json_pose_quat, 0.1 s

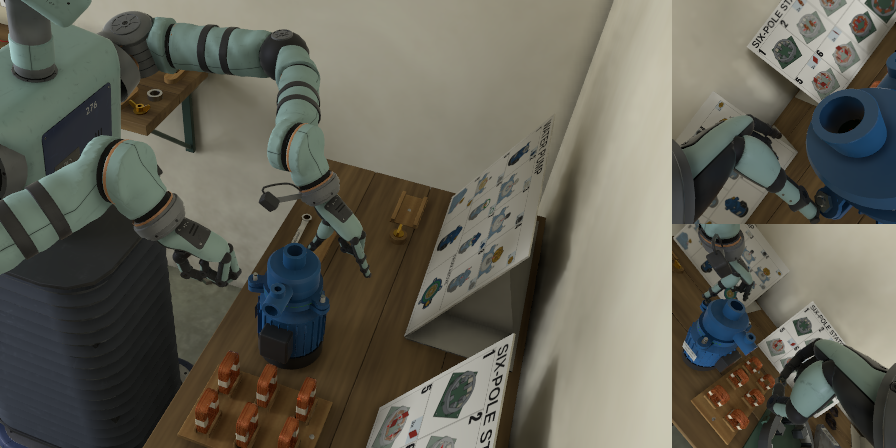R 476 -234 265, 0 0 -100, 99 14 0, 4, tips 15 26 90, 15 48 91, 6 37 54. L 597 -30 170, 0 0 -100, -99 16 0, 65, tips 11 14 101, 12 -89 104, 5 -37 62. Base. Camera 791 -776 938, -20 72 -67, 94 33 8
{"right": {"position": [0.476, -0.234, 0.265], "rotation": [0.002, 0.657, 0.754, -0.002], "gripper": 0.004, "thumb": [0.015, 0.026, 0.090], "index": [0.015, 0.048, 0.091], "middle": [0.006, 0.037, 0.054]}, "left": {"position": [0.597, -0.030, 0.170], "rotation": [0.001, -0.647, 0.762, 0.000], "gripper": 0.065, "thumb": [0.011, 0.014, 0.101], "index": [0.012, -0.089, 0.104], "middle": [0.005, -0.037, 0.062]}, "base": [0.000, 0.000, 0.000]}

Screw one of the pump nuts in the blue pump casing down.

{"right": {"position": [0.476, -0.236, 0.265], "rotation": [0.001, 0.657, 0.754, -0.002], "gripper": 0.000, "thumb": [0.015, 0.031, 0.089], "index": [0.016, 0.044, 0.089]}, "left": {"position": [0.604, -0.037, 0.170], "rotation": [0.002, -0.647, 0.762, -0.001], "gripper": 0.057, "thumb": [0.013, 0.007, 0.104], "middle": [0.005, -0.036, 0.062]}}
